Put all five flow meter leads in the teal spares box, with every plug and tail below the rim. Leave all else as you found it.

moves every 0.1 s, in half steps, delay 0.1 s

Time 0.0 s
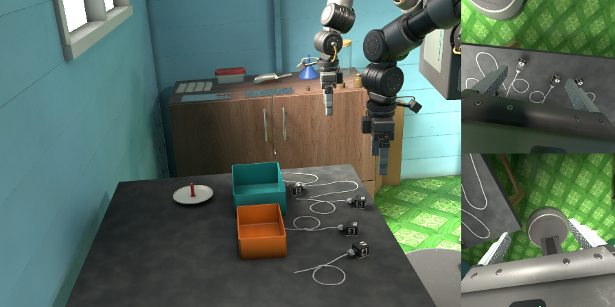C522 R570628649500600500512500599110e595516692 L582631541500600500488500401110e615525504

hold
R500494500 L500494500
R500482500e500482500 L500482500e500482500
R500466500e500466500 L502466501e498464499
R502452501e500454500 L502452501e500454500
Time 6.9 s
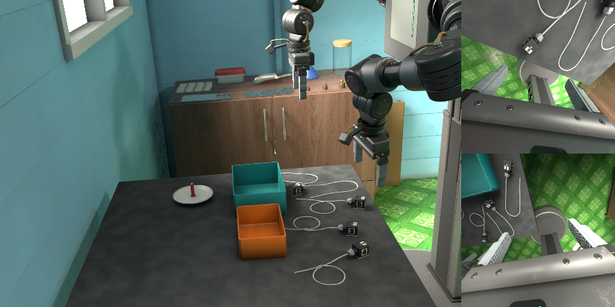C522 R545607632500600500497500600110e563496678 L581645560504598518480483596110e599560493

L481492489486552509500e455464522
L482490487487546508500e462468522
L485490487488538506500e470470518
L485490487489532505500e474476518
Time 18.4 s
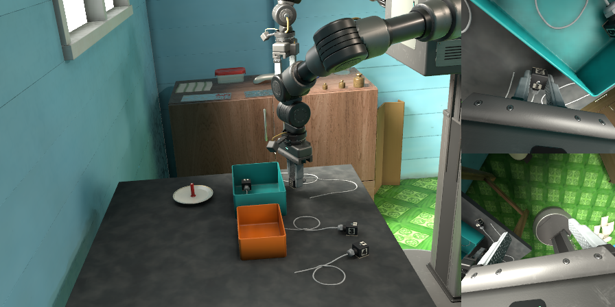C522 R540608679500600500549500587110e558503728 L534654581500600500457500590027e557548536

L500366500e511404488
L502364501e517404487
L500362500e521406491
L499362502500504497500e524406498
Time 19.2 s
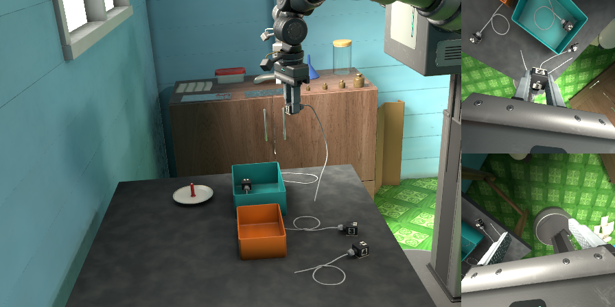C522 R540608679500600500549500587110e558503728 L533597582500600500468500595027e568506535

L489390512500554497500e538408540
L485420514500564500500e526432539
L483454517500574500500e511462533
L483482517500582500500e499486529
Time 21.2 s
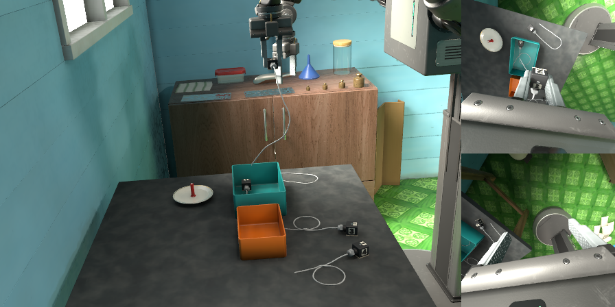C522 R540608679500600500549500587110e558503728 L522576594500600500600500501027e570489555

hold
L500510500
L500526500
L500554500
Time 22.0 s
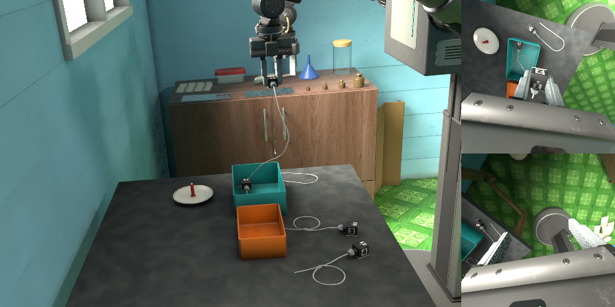C522 R540607679500600500549500587110e558503728 L520595594501600500600499501027e561504555

L443622518e450606535
L458622514500502503500e460606525
L480620503
L500618483
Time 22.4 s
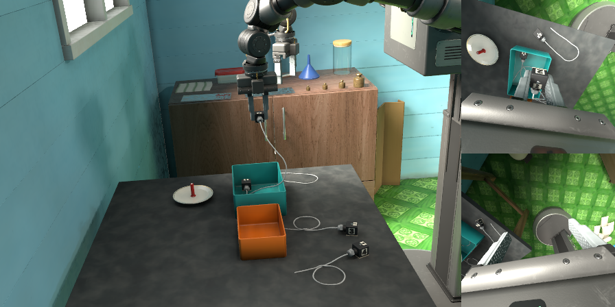C522 R540608680500600500549500587110e558503728 L511618597501600500600499501027e553521560

L512618467e490592473
L512620469e493596475
L505618484
L501606496
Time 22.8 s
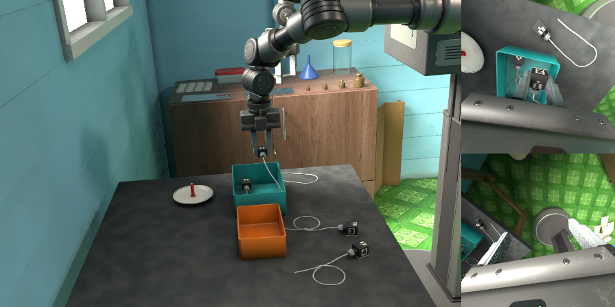C522 R540607679500600500549500587110e557503728 L512646592500600500600500501027e550545558

L502588501
L500560500
L501538498500500500512
L500516500e503520500
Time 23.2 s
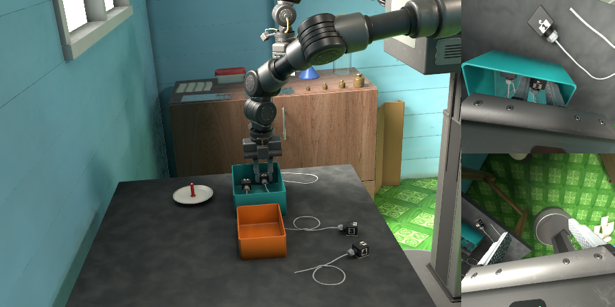C522 R540608680500600500549500587110e557503728 L512662592500600500600500501027e550555561

hold
hold
L500494500
L500482500
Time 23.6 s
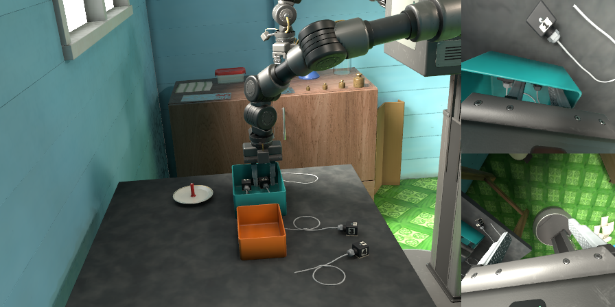C522 R540607679500600500549500587110e558503728 L512664592500600500600500501039e550557561

L500458500
L500424500
L502402501500498500511
L499408509500486500500
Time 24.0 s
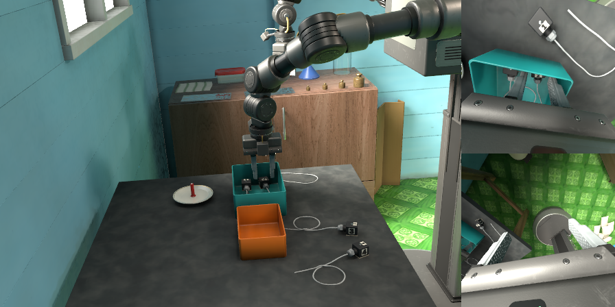C522 R540608679500600500549500587110e558503728 L512656592500600500600500501039e550551558

L496432519500474500500
L493462534500454500500
L489486546498436499500
L487500555500424497500
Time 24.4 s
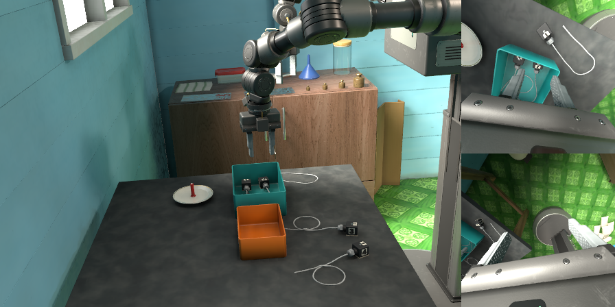C522 R540607679500600500549500587110e558503728 L511641596499600500598500520050e550542558

L487502559500420500500
L487504555500424500500
L490508547500432500500
L493518534500450500500
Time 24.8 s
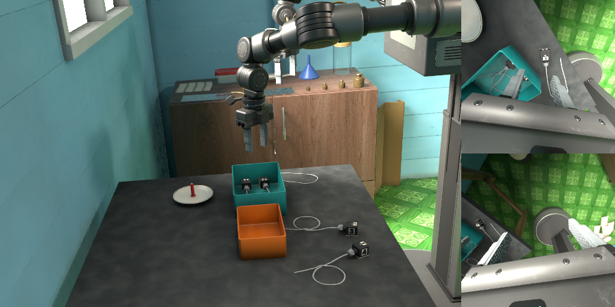C522 R540608680500600500549500587110e558503728 L508641608500600500572500569050e549547569

L496524522499470502500
L497516510
L499506502500496500500
hold
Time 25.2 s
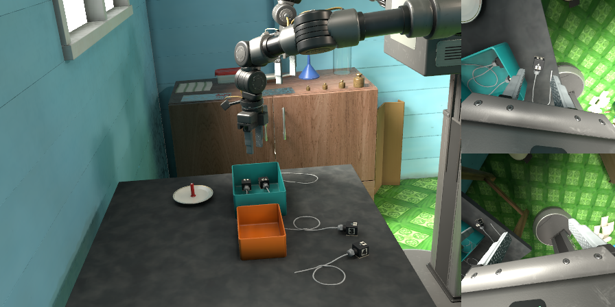C522 R540608680500600500549500587110e558503728 L507645613500600500552500585050e549552575

hold
L504510501502500501500
L508524503500498503500
L506548502
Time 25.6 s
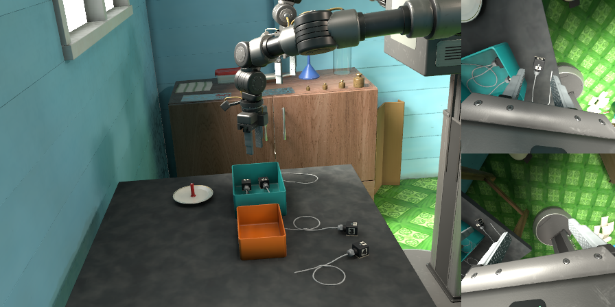C522 R540608679500600500549500587110e558503728 L507645613500600500552500586050e549553575

L502566501500498500500
L500576500
L499572502
L500554500
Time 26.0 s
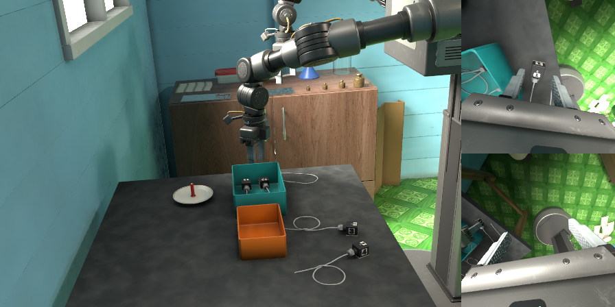C522 R540608679500600500549500587110e558503728 L508658613500600500550500586050e550561578

L500534500499500502460
L498514499499500502460
L500504500502500501460
L500500500502500501462
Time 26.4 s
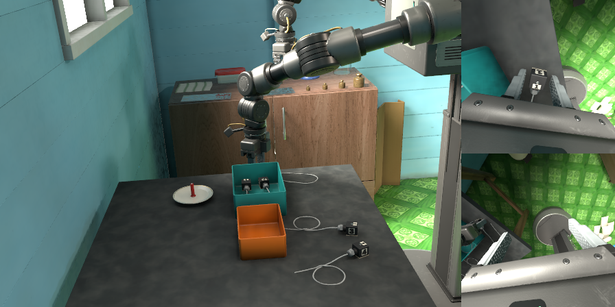C522 R540608679500600500549500587110e558503728 L508666613500600500550500586031e551567581

L500500500500500500500
hold
L500496500
L500480500
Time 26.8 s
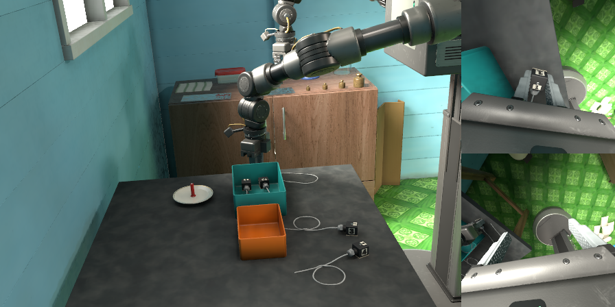C522 R540608679500600500549500587110e558503728 L508666613500600500550500586027e551567581

L500458500
L501422498
L503388500
L503368500
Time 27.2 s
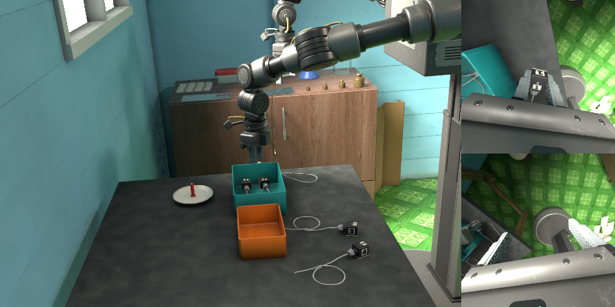C522 R540608679500600500549500587110e558503728 L508658613499600500550500586027e550561577

L502360501e496388482
L503360500e503380490
L501358498e511378495
L505360494500494497500e518382498
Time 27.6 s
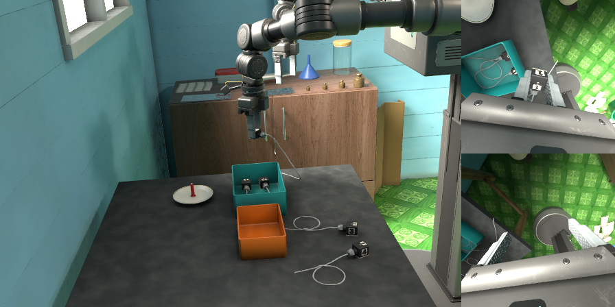C522 R540608679500600500549500587110e558503728 L508629613499600500550500586027e549539572

L506358485500486497500e527382493
L509360474501476498500e534386487
L509360464500464500500e540392482
L512374452500452500500e544404477
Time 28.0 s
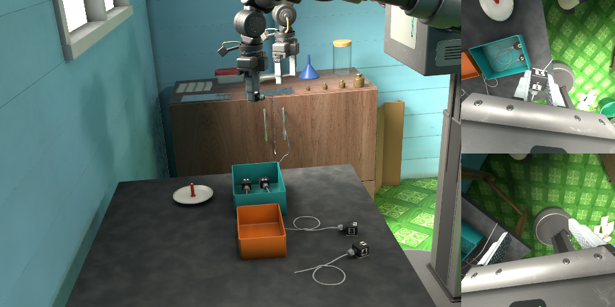C522 R540608680500600500549500587110e558503728 L509596609499600501539500592027e557509569

L515394442501442498500e543420467
L519430430501430498500e538444451
L520464418500420497500e529470437
L520488411500414497500e526484430
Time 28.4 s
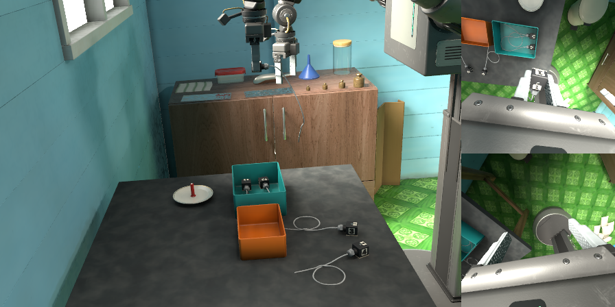C522 R540607680500600500549500587110e558503728 L512577598499600501501499600027e563497562

L521498406500410500500e525494422
L522500408500408500500e530494425
L524498409500408500500e530498428
L523500413501412498500e529504432
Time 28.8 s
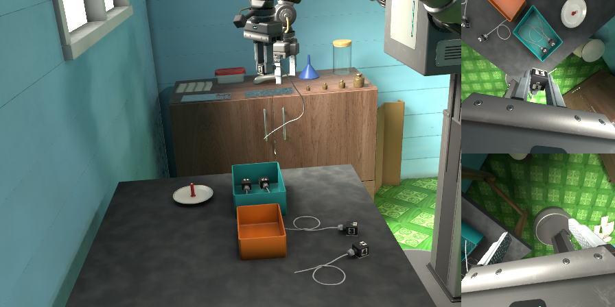C522 R540608679500600500549500587110e558503728 L517576577499600500433499574027e571495542

L520500421501418498500e529502442
L516500430500428500500e527496456
L515500439498438499500e523500462
L512500452498452499500e518504468
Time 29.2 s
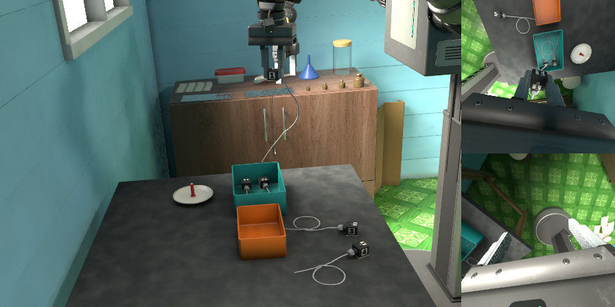C522 R540607679500600500549500587110e558503728 L521576560499600501403499526027e577495531

L509500464500464500500
L505500476500474500500
L503500485500484500500
L502500494
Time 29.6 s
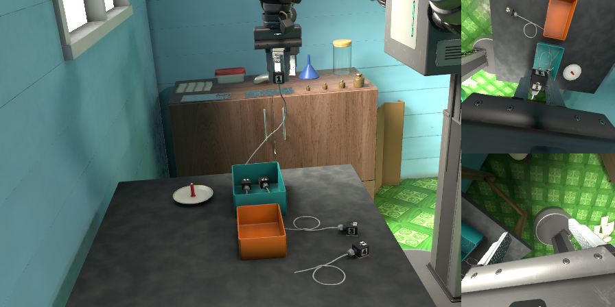C522 R540608679500600500549500587110e558503728 L523576554499600500400499503027e579496527

hold
L502498501
hold
hold
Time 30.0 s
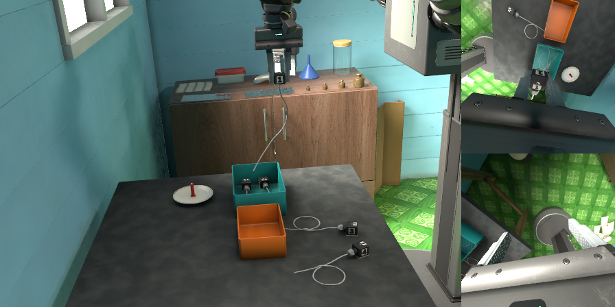C522 R540608679500600500549500587110e558503728 L523576553499600500400499500027e579497526

hold
hold
hold
L500512500
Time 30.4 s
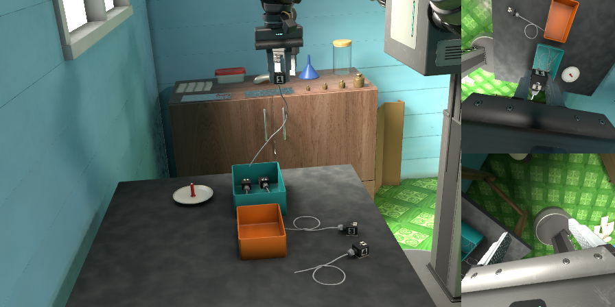C522 R540608679500600500549500587110e558503728 L523576553499600500400499500027e579497526

L500528500
L500554500
L497576498
L485598494500498500500
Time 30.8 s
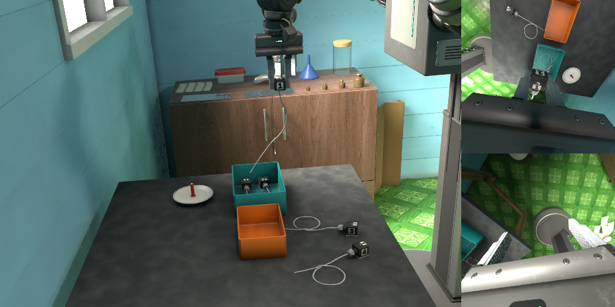C522 R540607680500600500549500587110e558503728 L523582553499600500400499500027e578500525

L467612491e458566507
L448620487e448582517
L440620484500500500500e446594523
L457620488e457600516
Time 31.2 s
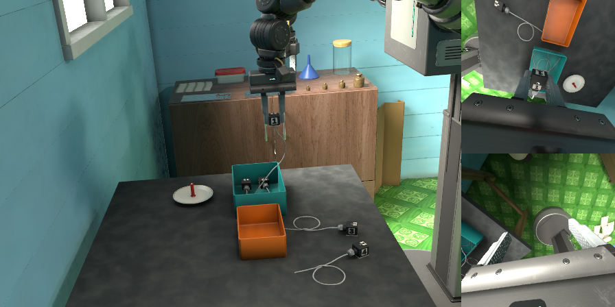C522 R540607679500600500549500587110e558503728 L517605551500600500400500499027e569514526

L480622498e473592507
L501620516e479582509
L511620530e482580512
L509616529
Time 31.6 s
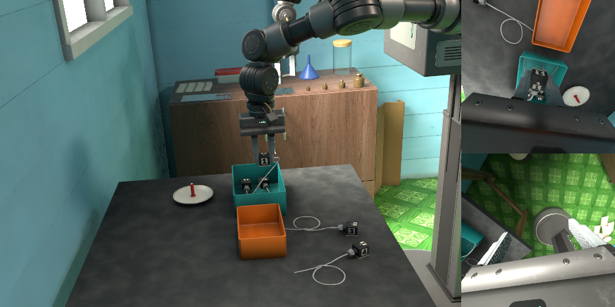C522 R540607679500600500549500587110e558503728 L512634552501600500400501499027e561538530

L504618518
L501604506
L502590501
L501560498
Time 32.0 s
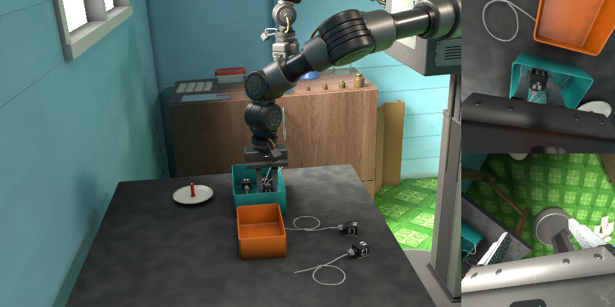C522 R540608680500600500549500587110e558503728 L512655555501600500400501499027e559551533

L502538501499500502512
L502516501
hold
hold
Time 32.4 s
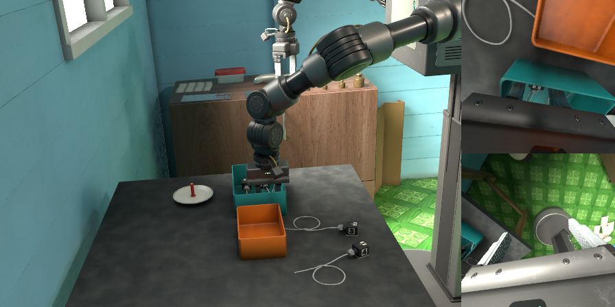C522 R540608679500600500549500587110e558503728 L513665555500600500400500499039e558558535

L500496500
L500478500
L500454500
L500418500e503436482
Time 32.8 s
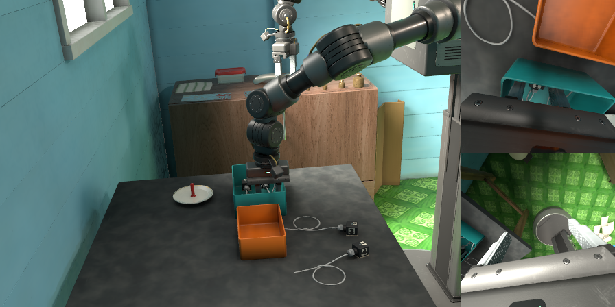C522 R540608679500600500549500587110e558503728 L513663555500600500400500499039e558557535

L504394498501504498517
L517406490501518498500
L535438479500534500500
L554472463498556499500e537472443
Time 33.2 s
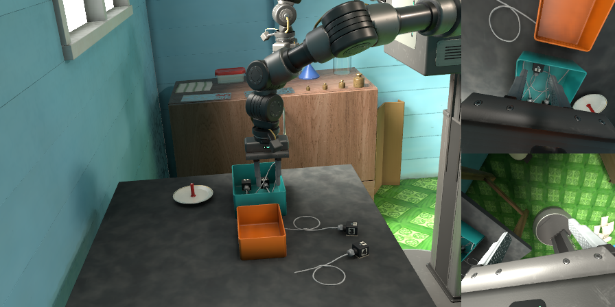C522 R540608680500600500549500587110e558503728 L514644554500600500400500505047e561543529

L570490452501574498500e548488431
L580500444501586498500e557496425
L584500442500590500500e563498423
L585500443500590500500e571508423
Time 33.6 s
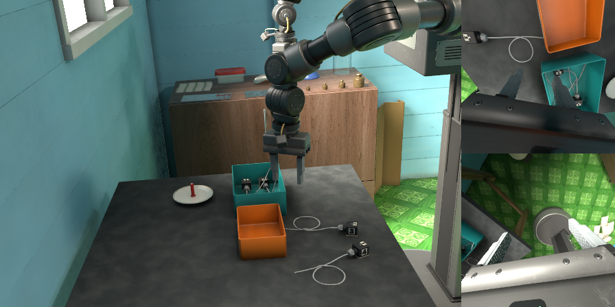C522 R540608679500600500549500587110e558503728 L530641543500600500420500559056e574538511

L584500445500590500500e573508430
L585502443500590497500e578516433
L584500442498590499500e582514438
L578504447500584500500
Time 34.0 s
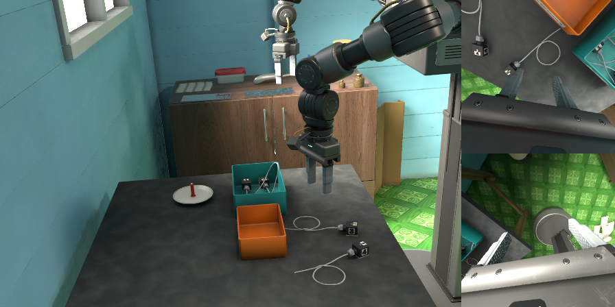C522 R540608679500600500549500587110e558503728 L546641533500600500466500594056e586540500

L569508456501574498500e570516457
L549516469501554498500e551520470
L530524479500534500500
L513518489500516500500
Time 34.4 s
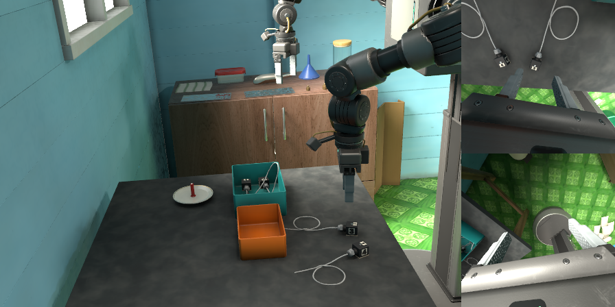C522 R540607679500600500549500587110e558503728 L560643523500600500518500598056e601544490

hold
hold
hold
L498510503
